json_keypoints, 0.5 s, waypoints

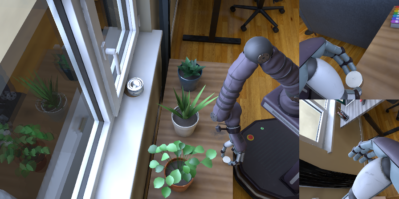R 491 -74 500, 62 73 -28, 60 -68 -43, 114, tips 15 -24 137, 21 109 141, 4 109 141, -13 110 136, -28 111 118. L 72 550 78, -4 41 -91, 100 9 0, 32, tips 15 -17 139, 23 -64 140, 6 -64 140, -9 -35 61, -23 -35 54. Camera -222 1133 1437, 49 -30 -82, -59 -81 -5
{"right": {"points": [415.8, -161.2, 533.3, 450.3, -28.2, 528.5, 531.1, -118.9, 471.4], "thumb": [15.1, -24.4, 137.4], "index": [21.1, 109.2, 140.6], "middle": [3.9, 109.5, 140.5], "ring": [-12.6, 110.0, 135.9], "little": [-28.1, 111.1, 118.2]}, "left": {"points": [76.8, 500.2, 187.6, 98.2, 552.0, 78.3, 46.3, 547.3, 78.4], "thumb": [14.8, -16.6, 139.2], "index": [23.5, -63.8, 140.2], "middle": [6.4, -63.6, 140.1], "ring": [-9.2, -34.9, 60.5], "little": [-22.8, -34.6, 54.1]}}

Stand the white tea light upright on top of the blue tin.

{"right": {"points": [415.8, -160.9, 533.0, 450.2, -27.9, 528.3, 531.1, -118.6, 471.3]}, "left": {"points": [138.7, 477.3, 307.9, 160.2, 526.9, 199.1, 122.6, 529.0, 199.1], "thumb": [14.9, -22.6, 138.2], "index": [23.4, -60.9, 139.6], "middle": [6.7, -61.7, 139.1], "ring": [-9.1, -35.0, 60.7], "little": [-22.7, -34.2, 53.7]}}
